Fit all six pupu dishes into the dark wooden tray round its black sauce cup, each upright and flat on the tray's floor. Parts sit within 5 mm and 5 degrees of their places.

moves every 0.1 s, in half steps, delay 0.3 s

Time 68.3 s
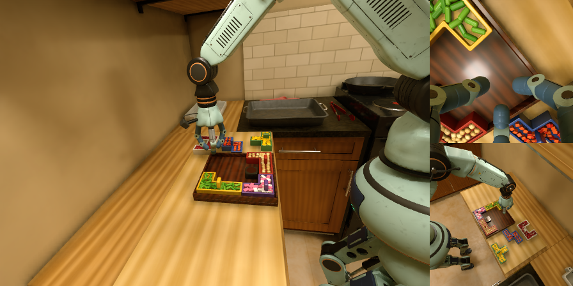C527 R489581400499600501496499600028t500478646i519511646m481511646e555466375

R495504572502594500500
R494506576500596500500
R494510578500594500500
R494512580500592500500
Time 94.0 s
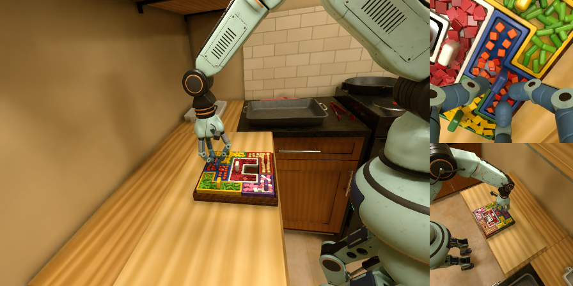C527 R490584391507600498403507521026t500474646i515511644m485511644e552469373

R581432484501500506500
R567454486
R546472491500500500500m499500500
R523488495
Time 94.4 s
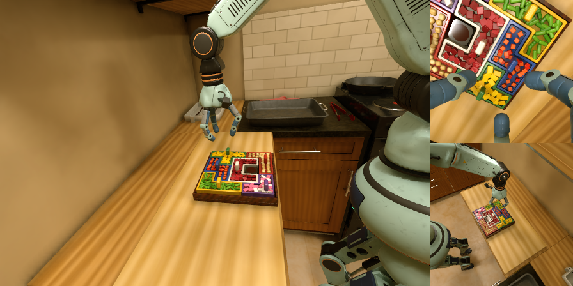C527 R499562389502600499402502521056t500463646i531518646m469518646e570455369

hold
hold
hold
hold
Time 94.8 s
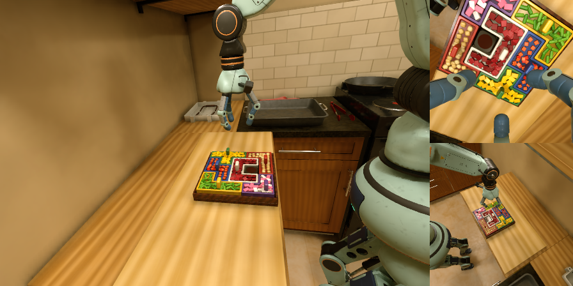C527 R510555387500600500402500521058t500462646i532519646m468519647e582449365

hold
hold
hold
hold
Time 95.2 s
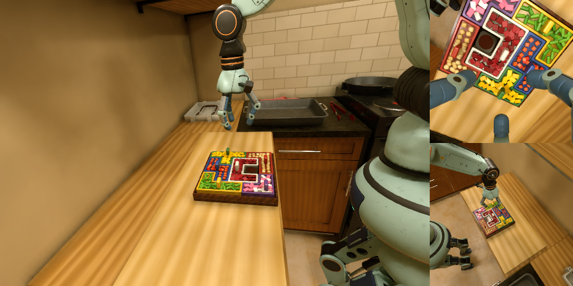C527 R510555387500600500402500521059t500462646i532519646m468519647e582449365

hold
hold
hold
hold
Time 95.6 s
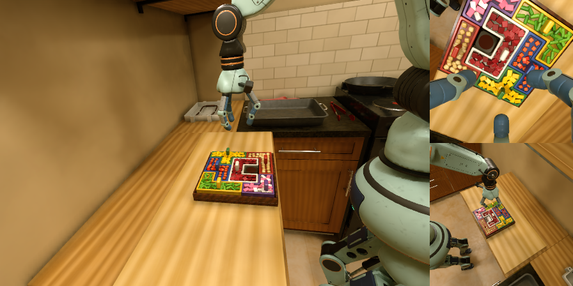C527 R510555387500600500402500521059t500462646i532519646m468519647e582449365

hold
hold
hold
hold
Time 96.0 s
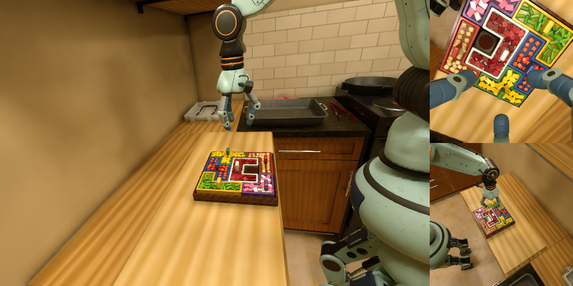C527 R510555387500600500402500521059t500462646i532519646m468519647e582449365

done
